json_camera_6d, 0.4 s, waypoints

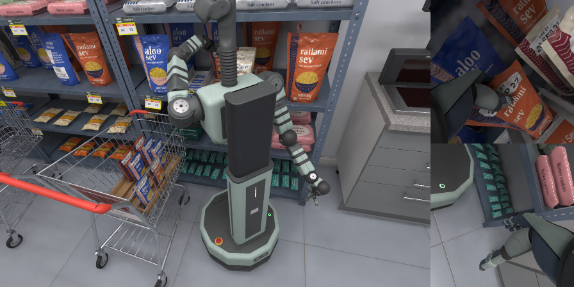R 546 305 1307, 28 79 55, -13 -54 83, 81, tips 13 -10 103, 18 89 104, 3 90 105, -11 90 102. L 37 -547 1444, 34 51 79, -36 85 -39, 6, tips 13 -29 104, 17 -46 105, 3 -48 105, -11 -43 102. Base. Camera 1631, -8 -74 -67
{"right": {"position": [0.546, 0.305, 1.307], "rotation": [-0.952, 0.304, 0.043, -0.134, -0.536, 0.833], "gripper": 0.081, "thumb": [0.013, -0.010, 0.103], "index": [0.018, 0.089, 0.104], "middle": [0.003, 0.090, 0.105], "ring": [-0.011, 0.090, 0.102]}, "left": {"position": [0.037, -0.547, 1.444], "rotation": [0.868, 0.149, -0.473, -0.360, 0.846, -0.394], "gripper": 0.006, "thumb": [0.013, -0.029, 0.104], "index": [0.017, -0.046, 0.105], "middle": [0.003, -0.048, 0.105], "ring": [-0.011, -0.043, 0.102]}, "base": [0.000, 0.000, 0.000]}

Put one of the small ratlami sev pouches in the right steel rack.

{"right": {"position": [0.546, 0.305, 1.307], "rotation": [-0.952, 0.305, 0.043, -0.134, -0.537, 0.833], "gripper": 0.081, "thumb": [0.013, -0.010, 0.103], "index": [0.018, 0.089, 0.104], "middle": [0.003, 0.090, 0.105], "ring": [-0.011, 0.090, 0.102]}, "left": {"position": [0.044, -0.554, 1.454], "rotation": [0.869, 0.149, -0.472, -0.359, 0.846, -0.394], "gripper": 0.002, "thumb": [0.013, -0.032, 0.103], "index": [0.017, -0.044, 0.105], "middle": [0.004, -0.049, 0.105], "ring": [-0.011, -0.042, 0.102]}, "base": [0.000, 0.000, 0.000]}
